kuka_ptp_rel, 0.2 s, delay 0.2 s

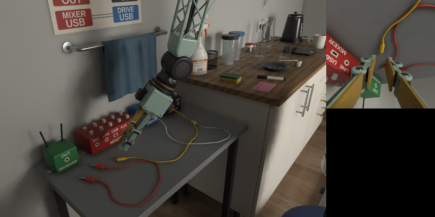R joints 55 52 113 -32 -22 13, 591 -693 81, 48 -34 -81, 58 82 0, 25. Torso joints 154. Camera 1062 -55 584, -66 -62 -43, -67 74 -3

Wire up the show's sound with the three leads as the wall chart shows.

PTP_REL {A1 0.07, A2 1.77, A3 -0.91, A4 0.19, A5 -0.69, A6 -0.79}
